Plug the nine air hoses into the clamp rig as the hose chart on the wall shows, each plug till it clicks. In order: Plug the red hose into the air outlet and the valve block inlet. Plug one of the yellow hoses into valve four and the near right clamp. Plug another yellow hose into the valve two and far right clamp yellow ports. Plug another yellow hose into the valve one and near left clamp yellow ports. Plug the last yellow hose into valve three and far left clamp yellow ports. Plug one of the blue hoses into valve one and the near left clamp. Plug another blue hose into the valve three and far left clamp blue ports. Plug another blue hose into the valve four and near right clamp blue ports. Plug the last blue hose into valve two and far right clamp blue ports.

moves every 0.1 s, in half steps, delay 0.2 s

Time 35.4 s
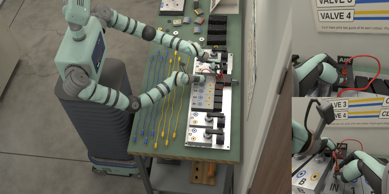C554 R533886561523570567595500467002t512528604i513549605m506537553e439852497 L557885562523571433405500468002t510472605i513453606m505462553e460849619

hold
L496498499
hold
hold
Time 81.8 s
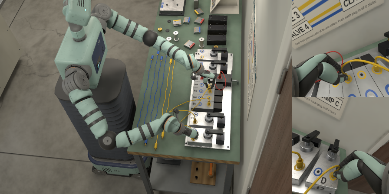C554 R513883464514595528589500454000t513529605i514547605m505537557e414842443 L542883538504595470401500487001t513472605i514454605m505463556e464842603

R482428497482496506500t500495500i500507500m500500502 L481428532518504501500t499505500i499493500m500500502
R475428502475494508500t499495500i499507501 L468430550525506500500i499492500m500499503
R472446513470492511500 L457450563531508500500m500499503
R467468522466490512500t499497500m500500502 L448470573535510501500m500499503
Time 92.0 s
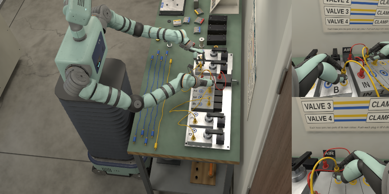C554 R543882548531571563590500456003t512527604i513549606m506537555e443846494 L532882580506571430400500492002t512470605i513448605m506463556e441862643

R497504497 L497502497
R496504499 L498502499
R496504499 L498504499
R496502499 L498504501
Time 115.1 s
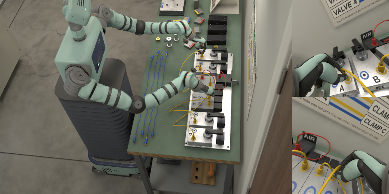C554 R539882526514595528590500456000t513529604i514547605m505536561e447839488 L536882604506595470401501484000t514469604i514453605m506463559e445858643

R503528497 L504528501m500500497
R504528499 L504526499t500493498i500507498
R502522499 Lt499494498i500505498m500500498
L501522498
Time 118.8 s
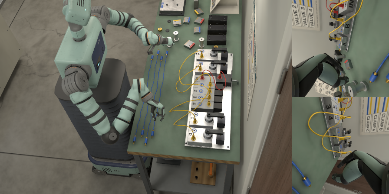C554 R466881487490577437598498482011t513523604i513556605m505536562e405863458 L487881624510576564401502514011t513477604i513444605m505463562e424858664

R482552491491500502500 L487552503508502500500
R492548498496500501500 L496548501
R498528499 L498528501502500501500
R498508499
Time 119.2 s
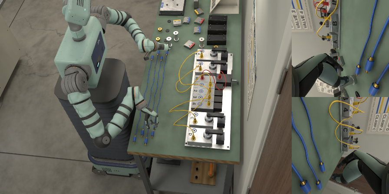C554 R460892484489571431599499483011t513523604i513556605m505536562e401863456 L483892626512571570401500516011t513477604i513444605m505463562e422858665

R496498499500500500500
L498496499
R498498501 L498498499
R499508502500498500500 L500508500500502500500
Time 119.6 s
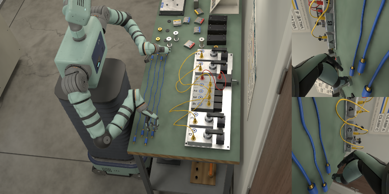C554 R459895484488571430599500483011t513523604i513556605m505536562e401863455 L483895626511570570401500516011t513477604i513444605m505463562e422858665

R499520502 L500518500498502499500
R500524500 L500522500498502499500
R498522499 L498522499
R498518501 L498518499
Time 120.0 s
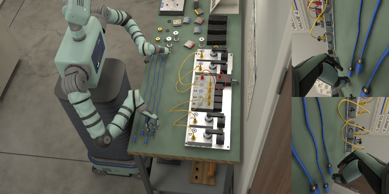C554 R460898484489571430599500484011t513523604i513556605m505536562e402862455 L483898626512571570401500517011t513477604i513444605m505463562e422858666

R498514501t500503500i500497500 L498514499t500498500i500501500
R498508499t500505500i500495500 L498508499t500495500i500503500
R498504499i500495500 L498504499
Rt500504500i500494500 Lt500496500i500503500
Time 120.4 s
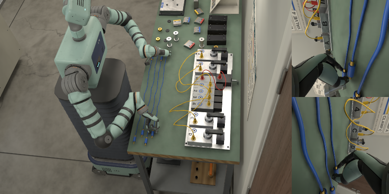C554 R460902484489571430599500484009t513524604i513555605m505536562e403862455 L483902626513571570402500518010t513476604i513444605m505463562e422858665

Rt501504500i501494500 Lt501495500i500504500
Rt500504500i501493500
Rt501501500i501495499 L498500501t501495500i501505500
Rt501505498i502491497m500500499 Lt501497500i501506500
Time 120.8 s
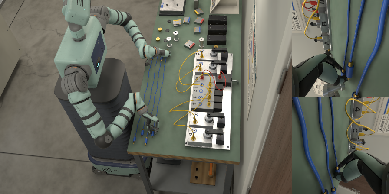C554 R460902484489571430599499484004t512528605i513552606m505536562e403862455 L483902626513571570402501518005t512472605i513446605m505463562e422858665

R498500499t501510496i502488495m500500497 L498498501t501497499i501504499
R498492501t501511496i502487495 L498492499t501493497i501508497m500500499
R497482503t501512496m500500497e502498499 L496482499t502489496i502511496m500500497e505496503
R498468506t501510497i502490497m500500497 L495468495t501492498i501507498
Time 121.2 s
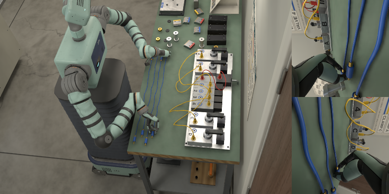C554 R460902484489571430599499484002t513528604i513550606m505537561e403862455 L483902626513571569402500518003t512471605i513447606m505463562e422858665

R498460508t501506498i501494498 L496460493t501495499i501503499m500500497
R498460508m500500497 L498460493i500504499m500500497
R498464506t501508498i501492498 L498464493
R499478502t501509498m500500498 L497478495m500500497
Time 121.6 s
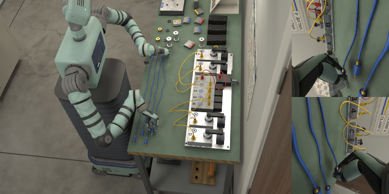C554 R460896486489571430599500484003t513528604i513550606m505537557e402864457 L483896625513571569402500518002t513470605i513448605m505463559e422858665

Rt501510497i502490497m500500498 L499492498
Rt501506499i501493498 Lm500500499
Ri501494498 L498496499t500496499
R498496501m500500501
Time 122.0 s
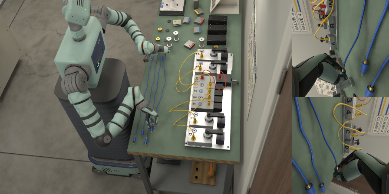C554 R460892486489571430599500484003t513528604i514550606m505537555e402865458 L483892624512571569402500518002t513470605i513448605m505463556e422859664

R498486501e468516527 L499486498e466518481
R498468501e435524558 L499468498e430532453
R496454501e426514576 L496454501t500495498e417524437
R496450499t501508498i501492498e431502583 L496450501t500493498i501506498e422514428
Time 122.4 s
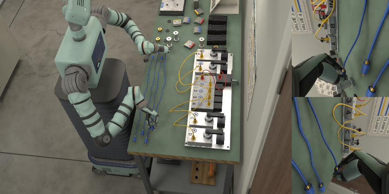C554 R460890486489571430599500484003t513528605i514550606m505537555e395868465 L483890623512571569402500518003t513471605i513448605m505463556e415863659

R496454499498498499500t501509497i501491497m500500499e438492587 L496454501i501507498m500500499e430504422
R498464499t501510497i501490497m500501498e443484584 L498464499t500492497i501508497m500499498e436496421
R501480498t501511496i502489496e449488586 L500480500t501490497i502509497e444498421
Rt501512496i502488496e464498565 Lt501489496i502510497m500499498e460506440
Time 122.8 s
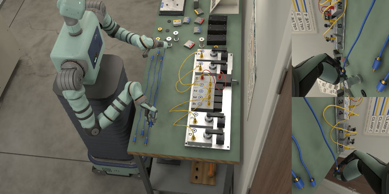C554 R460880486489571431599501484003t513528605i513550606m505537555e381867484 L482880624512571569402500517002t512470604i513448605m505463555e399864643

Rm500500499
Rt501510497i501490496 Lt501491497i501508498
Rt500506499i500493498 Lt500495499i500505499
Rt500505499i500494498m500500501 Lt500497499i500504499m500501501
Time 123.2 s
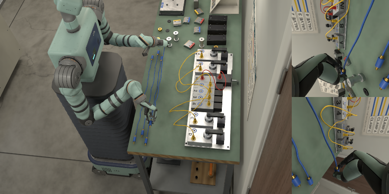C554 R460879486489571430599500485003t513528604i514550606m505538553e377866492 L482879624512571569402500517002t512469604i514448605m505462553e394865635

Rt500506498m500499502 Lm500501502
Lt501496499
R503492505504500499500 L501492496496500501500m500500502
R517480515513502497500e524500510 L512480493485498500500
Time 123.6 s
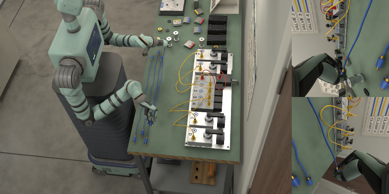C554 R460879486489571430599500485003t513528605i513550606m505537554e377867492 L483879624513571569402500518003t512470604i513448605m505463554e394865635

R532468527524502494500e542498513 L524468488477496500500
R542460536531502494500e556496515 L531460483469496500500e544502483
R546454539533504492500e562492516 L534454480465494499500e557496494
R547454541536504491500e562488516 L536454480465494501500e561492497
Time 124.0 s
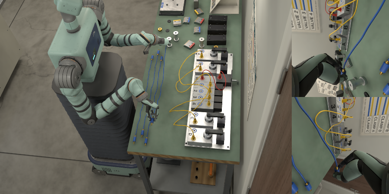C554 R465874491491579440599499484003t513528604i513550606m505537555e385866494 L486875621511579560401502516003t512471604i513448605m505463556e400866631

R547454541536504491500e562486514 L536454482465494501500e561490497
R545456541536502491500e561484512 L534454482463494499500e559488497
R547456541536502491500m500500501e560482507 L534456480463494499500e554488491
R549458542536504491500e559478503 L535458476463494501500e554486491
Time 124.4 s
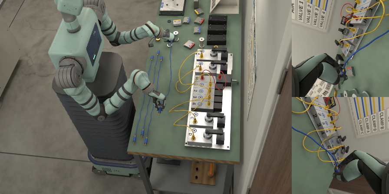C554 R476866501495593463598498480003t513528604i513550606m505537555e399863498 L494866616508593537401505510003t512470604i513448605m505463556e413864630

R550462544536504491500t501507498i501493498e557476494 L536460474465494501500e551484493
R554466547536502491500t501508498i501492498e555472479 L538466473465494499500e548482500
R556470548536502491500t501510497i501491497m500501499e557468465 L541470469463494499500e543482495
R559474551536504489500t501511497i502489497m500501498e557462455 L542474466463494499500t501494498i501506498e539484485
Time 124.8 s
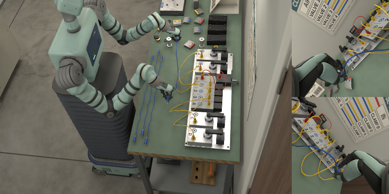C554 R488858511501599489597497477003t513528604i513550606m505537556e412858497 L502858610506599510400506504003t512471604i513448605m505463556e424860629

R562480555536504489500t501511497i502488496e556458451 L543478462463494499500t501493498i501507498e536482497
R566486556536502491500t501512497m500500498e556452453 L546484458465494499500t501492498m500500499e534482503
R569490559537502491500e554446458 L547490456465494499500t501491497i501508497m500500498e529486491
R573496562538504489500t502512496e550450476 L549496453463494499500t501490497i501510497
